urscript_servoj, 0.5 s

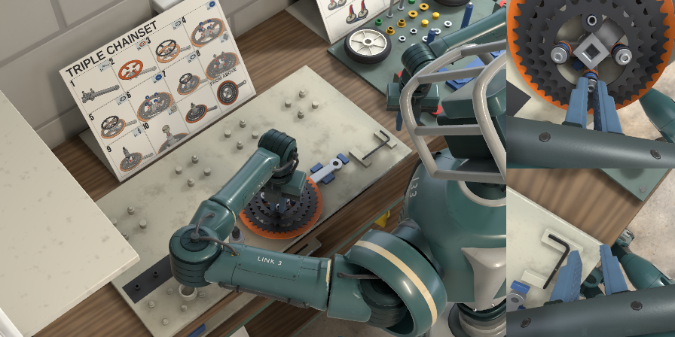R joints 107 67 -117 132 -92 78 -66, 331 -253 77, 0 -1 -100, -76 -65 0, 23. L joints 92 35 -101 113 -93 80 -167, 400 108 64, 1 0 -100, -90 -44 -1, 9. Torso joints 362. Base. Camera -178 693 1347, 43 -39 -81, -71 -70 -4
servoj([1.8761, 1.1624, -2.0384, 2.3087, -1.6095, 1.3587, -1.1504]) # right
rq_move(202) # right
servoj([1.6054, 0.6174, -1.7590, 1.9671, -1.6173, 1.4042, -2.9069]) # left
rq_move(235) # left
set_torso([0.362])
set_base([0.000, 0.000, 0.0000])

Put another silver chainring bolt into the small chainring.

servoj([1.8861, 1.1646, -2.0325, 2.3107, -1.5974, 1.3678, -1.1527]) # right
servoj([1.6061, 0.6120, -1.7460, 1.9585, -1.6071, 1.4213, -2.0298]) # left
rq_move(200) # left
set_torso([0.358])
set_base([0.000, 0.000, 0.0001])
